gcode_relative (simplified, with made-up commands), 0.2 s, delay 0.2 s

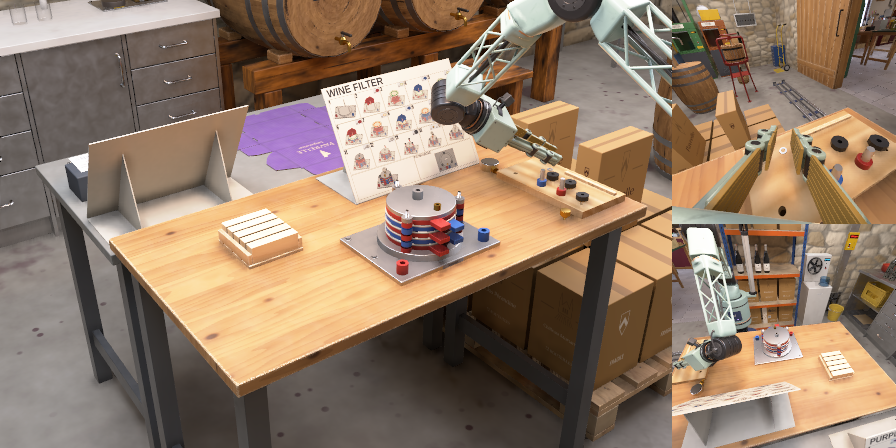R 808 -175 51, -31 -80 -51, -86 47 -20, 28. Camera -432 1355 899, 72 -49 -48, -57 -82 -2

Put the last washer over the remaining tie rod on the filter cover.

G91 G1 X2.4 Y1.2 Z-1.7 A-3.3 B5.9 C2.1 S28.0
